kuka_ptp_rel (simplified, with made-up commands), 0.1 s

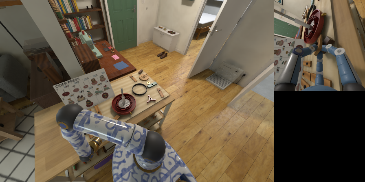R joints -40 68 16 116 -80 81 6, 388 98 76, 53 -75 -39, -23 32 -92, 10, tips 0 -14 147, 11 7 146, -10 7 146. Torso joints 592. Base. Camera 5 108 853, 55 -36 -75, -55 -83 0

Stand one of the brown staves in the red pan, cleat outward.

PTP_REL {A1 -0.03, A2 -2.63, A3 0.66, A4 1.34, A5 1.33, A6 0.58, A7 -0.34}
GRIP(0.0)
